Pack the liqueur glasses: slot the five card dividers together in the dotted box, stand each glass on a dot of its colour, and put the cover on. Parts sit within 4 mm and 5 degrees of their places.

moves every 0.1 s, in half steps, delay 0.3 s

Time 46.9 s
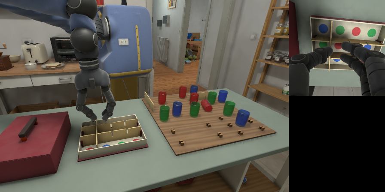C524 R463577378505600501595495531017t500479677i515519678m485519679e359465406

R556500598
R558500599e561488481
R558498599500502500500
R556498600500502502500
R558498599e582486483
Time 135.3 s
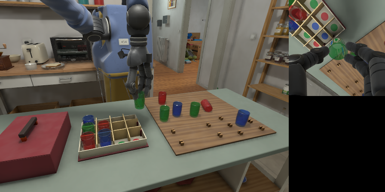C524 R496563392501600500547500588034t500471676i515528678m485528678e392445403

R402506484e413528525
R429514488e440526516
R460520495
R485512499
hold
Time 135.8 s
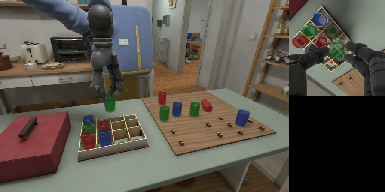C524 R467563387501600500547500588034t500471676i515528678m485528678e364450409

hold
hold
hold
hold
hold
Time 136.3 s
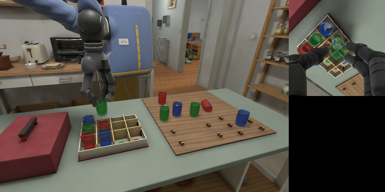C524 R462567386500600500547500588034t500471676i515528678m485528678e360452410

R503496503
hold
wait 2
R503514503
R502532501502500501500
R502548501
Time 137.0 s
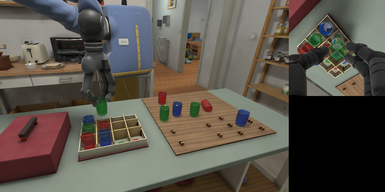C524 R462567386500600500547500588034t500471676i515528678m485528678e360452410

R502558501e507528484
R500554502
R501544504
R501532504
R501520504
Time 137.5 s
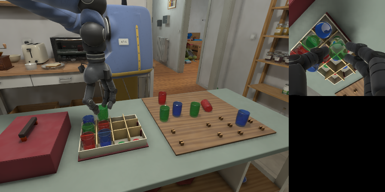C524 R462577386499600501547499588034t500471676i515528678m485528678e363457407

R500506502
hold
hold
Rt500507498i500494498m500495499
R500496502t500502500i500498500m500498500
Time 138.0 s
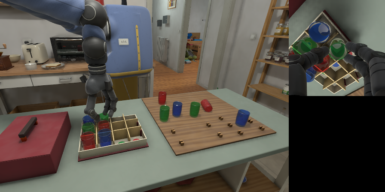C524 R462585386499600501547499588034t500471676i515528678m485528678e364461405

Rt500499500i500501500m500501500
Rt500498500i500502500m500502500
Rt500497500i500503500m500503500
Rt500496500i500504500m500504500
Rt500495500i500505500m500505500
R503492503t500495500i500505500m500505500
R505478503t500488500i500511500m500512500
R518462506i500510500
R546450514e534470496
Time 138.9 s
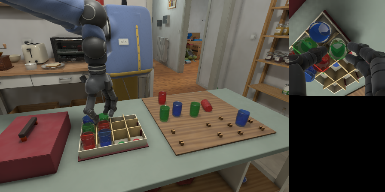C524 R462585386500600501547499588044t500466677i515533678m485533678e363461405

R575452523e563464487
R595472527e581474479
R601490527e589486475
R601496527e591492474
R601498527e591496476
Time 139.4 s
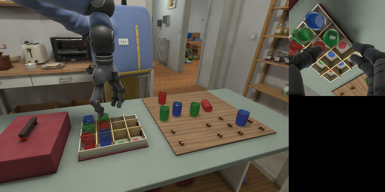C524 R471576388500600501547499588067t500454677i515544678m485544678e371454404

R602496529e592496480
R602498529e593498484
R602496529e592500489
R601498527e592504490
R601498527e593504494
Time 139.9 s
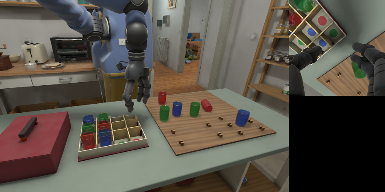C524 R499575395499600501548500588067t500454677i515544678m485544678e398450398

R602498529e594504498
R602496529e591506501
R602496529e594508505
R601498527498498499500e590508507
R601498527e591510511
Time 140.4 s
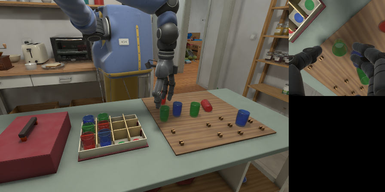C524 R526575402499600501548500588067t500454677i515544678m485544678e426449397

R599500528500500498500e590512514
R590504526e582514516
R566508519
R540508513
R516502507
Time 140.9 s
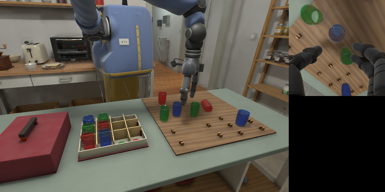C524 R554575409499600501547500588068t500454677i515544678m485544678e453451401

hold
hold
hold
R502516501498500499500t500506500i500494500m500494500
R502534500t500512500i500488500m500488500
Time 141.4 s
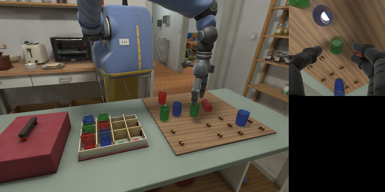C524 R564577412499600501547500588068t500454677i515544678m485544678e462453403

R502536500t500512500i500488500m500488500
R500526500t500512500i500488500m500488500
R500512502t500512500i500487500m500488500
Rt500511500i500488500m500488500
R501498504t500502499i500498499m500499499
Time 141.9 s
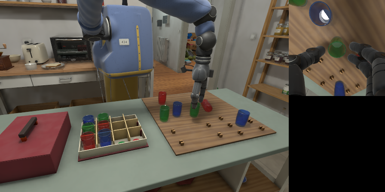C524 R564582411500600500547500588049t500464677i515535678m485535678e463457402

Rt500506497i500497497m500498498
Rt500510496i500494497m500496498
hold
R500498502i500492498m500493498
Ri500491498
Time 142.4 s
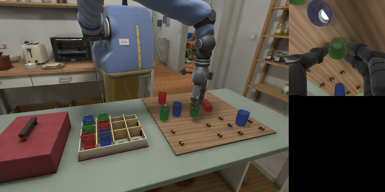C524 R564584411500600500547500588036t500470677i515529678m485528678e463458401

R500494502
R500480502
R500460502e494474508
R494432501
R485412495
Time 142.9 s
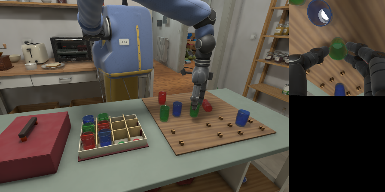C524 R564584411500600500547500588034t500471676i515529678m485528678e463458401

R460418481
R438438463e432466498
R421466453e420480490
R414486450e419494486
R412494451e419502486
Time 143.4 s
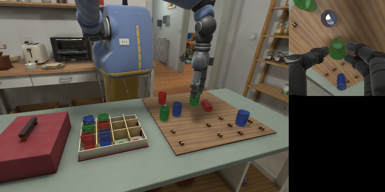C524 R560567409501600499547500588034t500471676i515529678m485528677e455447403

R412496449e419504488
R412498451e420504490
R412496449e421504494
R412498449e421506496
R412496449e423508498
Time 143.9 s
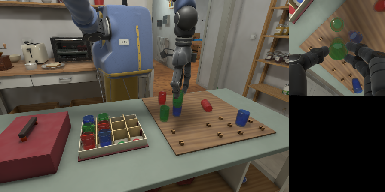C524 R536563395501600500547500588034t500471676i515529678m485528677e432444400

R412496449e424508501
R412498451e427508503
R412498451e429510504
R412496451e432510506
R412502451e436512507
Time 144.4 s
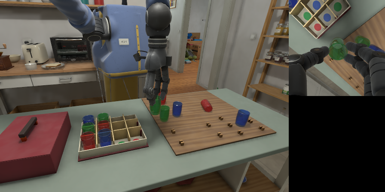C524 R512563380501600500547500588034t500471676i515529678m485528677e409445400

R419506453500500502500e444512507
R443514466e463518501
R469516483
R488510495
hold
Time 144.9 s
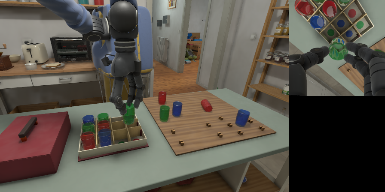C524 R488564366501600501547499588034t500471676i515529678m485528677e389447402

R501496504
hold
R500500502
R499514502498502500500
R498530500498502499500
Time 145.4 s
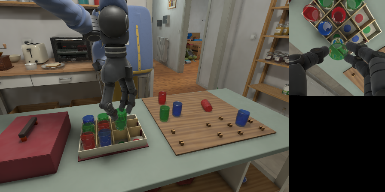C524 R484567363500600500547499588034t500471676i515529678m485528677e387449402

R498546500
R499556502e499534486
R501554504e503530487
R503544503e504528489
R503530503e500522492
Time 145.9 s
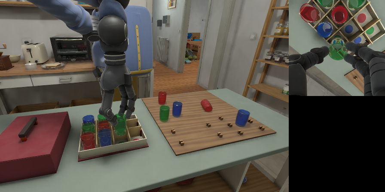C524 R483574363501600500548500588034t500471676i515529678m485528677e386453400

R501518504e499516494
R500506502e497508497
hold
hold
hold
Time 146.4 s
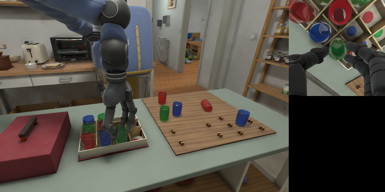C524 R483585363501600500548500588034t500471676i515529678m485528677e387458398

R500498502t500505499i500496499m500497499
Rt500499500i500499500m500499500
Rt500498500i500502500m500502500
Rt500497500i500503500m500503500
Rt500497500i500504500m500504500
Rt500495500i500505500m500506500
hold
R503492503t500495500i500505500m500505500
R505476505t500489500i500510500m500510500
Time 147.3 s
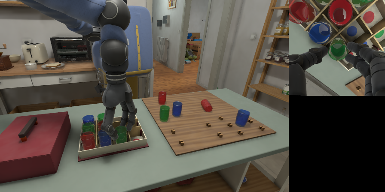C524 R483586363501600499548500588042t500467677i515532678m485531678e387458398

R516460507
R546448514i500507500
R575452521e559476496
R596470525500500500500e578482492
R603488527e587494488
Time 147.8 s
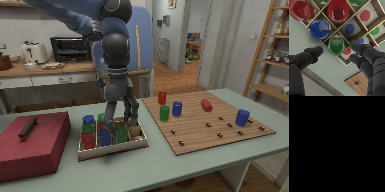C524 R485580363501600499548500588064t500456677i515542678m485542678e388456398

R605496527e591502487
R603498527e592506490
R603496527e593508492
R603496529e594508496
R605498528e595508500
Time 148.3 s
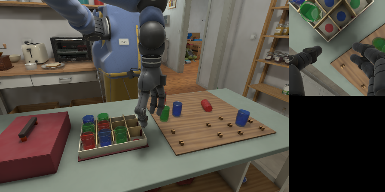C524 R512575370501600500548500588067t500454677i515544678m485544678e409452396

R605498527
R605496527
R603498529
R603496529e598510516
R603496527e600508522
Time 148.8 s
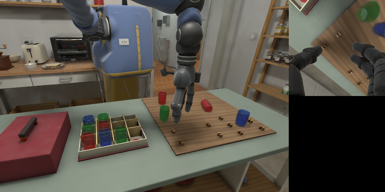C524 R540575376501600500548500588067t500454677i515544678m485544678e436453397

R603496527
R603498527500500500500
R603498527
R603498529e601518538
R603496529e603518544
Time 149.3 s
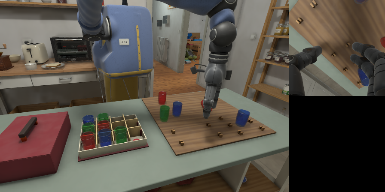C524 R569575384500600500548500588067t500454677i515544678m485544678e463455402

R603498529e604524547
R603500527e605530553
R594502525
R568506519
R538508512
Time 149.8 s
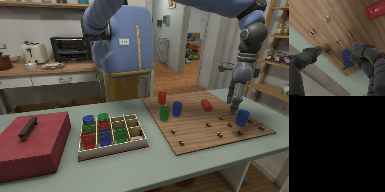C524 R597575391500600500548500588067t500454677i515544678m485544678e490460413

R514504505
R502500501
hold
hold
hold
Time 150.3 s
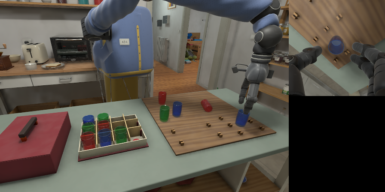C524 R610577394500600500548500588067t500454677i515544678m485544678e506465423

hold
R499498502
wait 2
R498516499t500502500i500498500m500499500
R497534495500498502500t500510500i500490500m500490500
R499536496t500512500i500488500m500488500
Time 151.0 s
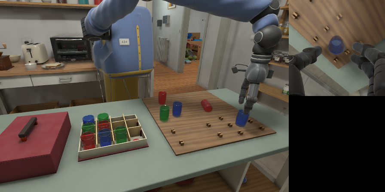C524 R610577394500600500548500588067t500454677i515544678m485544678e506465422

R500526502500500500500t500512500i500488500m500489500
R499512504t500512500i500488500m500489500
Rt500512500i500488500m500489500
R499496502t500507500i500494500m500493500
Rt500502499i500498499m500500499
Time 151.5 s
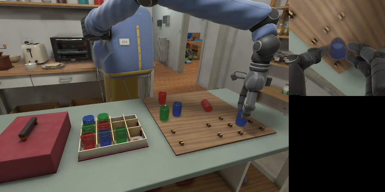C524 R610585393500600500547500588043t500466677i515532678m485533678e507470421

Rt500506497i500496498m500498499
hold
Rt500508498i500493498m500495499
Rm500494499
R500494502
R500480502
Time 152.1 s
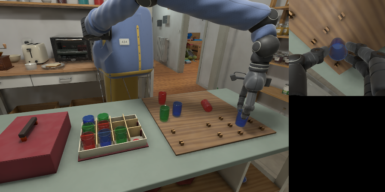C524 R610585393500600500547500588034t500472676i515528678m485528678e507470421

R497460503
R488432501
R473414500e478448503
R445422494e449444485
R418448493t500509497i500492498m500494498e424456465
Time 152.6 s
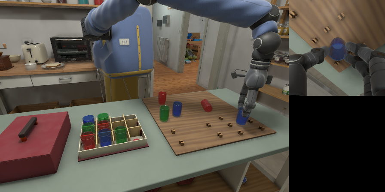C524 R610581393500600500547500588033t500472677i515528678m485528678e506467422

R401474489t500510497i500491498m500493498e409470454
R396490488
R394498488
R396498488
R397498489
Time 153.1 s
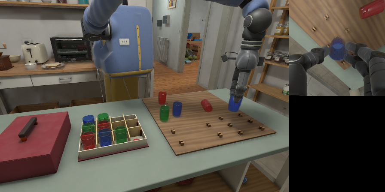C524 R593564391500600499547500588033t500472676i515528678m485528678e488453415

R397498491e409490470
R397498489e408490477
R397498489e409494478
R397498489e407498481
R397496489e406496485
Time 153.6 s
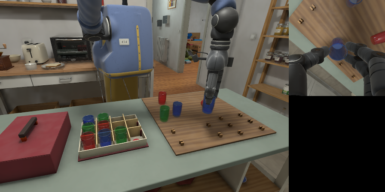C524 R565565387501600500547500588033t500472676i515528678m485528678e459449403

R397498489e407500487
R399496489e407502491
R399496489e406502495
R397498489e405502500
R397498489e406504502
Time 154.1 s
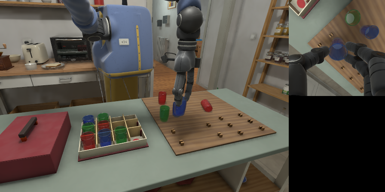C524 R536565383501600500547500588033t500472676i515528678m485528678e432447399

R397496489e407506506
R399496489e406506510
R397498491e406510512
R399498491e407514514
R405500490e415514516
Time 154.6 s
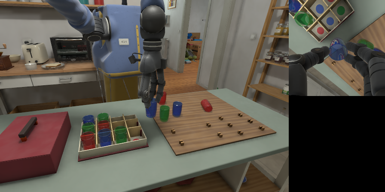C524 R507565380501600500547500588033t500472676i515528678m485528678e404447399

R429506494e439514512
R456508496e463512507
R482506500
hold
hold
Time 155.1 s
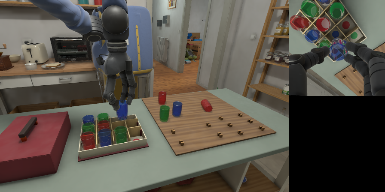C524 R481566376501600500547499588033t500472676i515528678m485528678e380449403

hold
R499512502
R499532502501502498500
R500548502
R502556501
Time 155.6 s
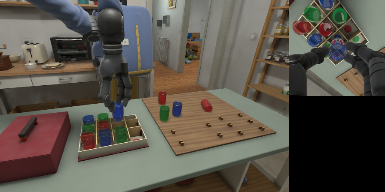C524 R479567376500600500547500588033t500472676i515528678m485528678e379450404

R502554501e505532485
R501544504e504524489
R501530504e500520492
R501518504e499516494
R500506502e495510497
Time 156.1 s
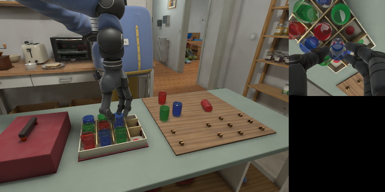C524 R479580376501600501548498588033t500472676i515528678m485528678e379458400

Re498504499
hold
hold
hold
hold
